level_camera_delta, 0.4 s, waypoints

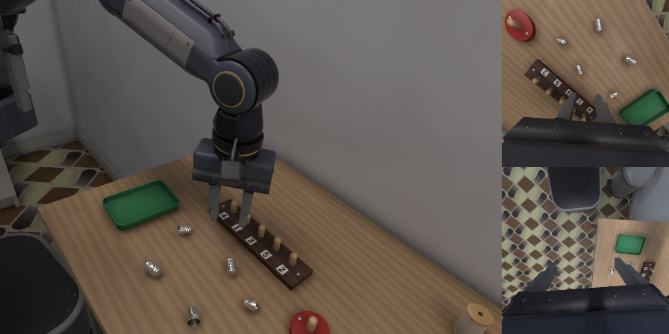R -308 217 371, 0 100 0, 65 0 76, 110. L 7 382 414, -1 100 0, -99 -1 16, 36. Camera 460, 6 57 82, 99 -11 0

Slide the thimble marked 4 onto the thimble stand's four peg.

R500500500 L514523442500458499500
